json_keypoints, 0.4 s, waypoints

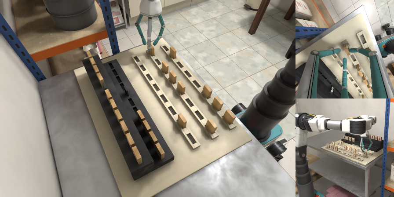R 449 -410 902, 8 1 -100, -49 87 -3, 33, tips 0 -23 200, 20 12 199, -20 11 199. Base. Camera 749 209 1457, -23 -53 -81, -89 46 -5
{"arm": {"points": [440.3, -410.4, 1021.5, 462.4, -432.8, 902.6, 436.2, -386.3, 901.0], "thumb": [0.0, -23.0, 199.7], "index": [20.2, 12.0, 199.2], "middle": [-19.8, 11.3, 199.1]}, "base": [0.0, 0.0, 0.000]}

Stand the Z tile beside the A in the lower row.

{"arm": {"points": [439.0, -410.4, 1011.7, 459.7, -430.5, 892.8, 436.3, -388.9, 891.2], "thumb": [0.0, -18.5, 199.7], "index": [17.2, 10.5, 200.2], "middle": [-17.3, 9.8, 200.1]}, "base": [0.1, 0.0, 0.000]}
